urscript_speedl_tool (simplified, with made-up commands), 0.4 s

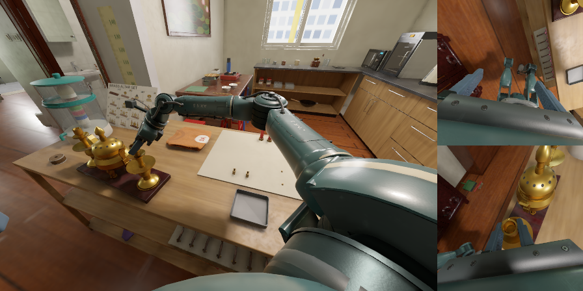R -300 312 413, -68 71 -16, -23 0 97, 29. L -299 163 44, 0 100 0, 80 0 60, 110. Base. Head -37 36. Camera 518, 0 59 81, 100 0 0

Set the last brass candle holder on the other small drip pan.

right: speedl(in_tool([0.000, 0.002, -0.001, -0.68, -0.03, 0.70]), a=5)
right: rq_move(203)
left: speedl(in_tool([0.000, 0.000, 0.000, 0.00, 0.00, 0.00]), a=5)
left: rq_move(0)
set_base([0.000, 0.000, 0.000])
set_head([0.00, 0.00])
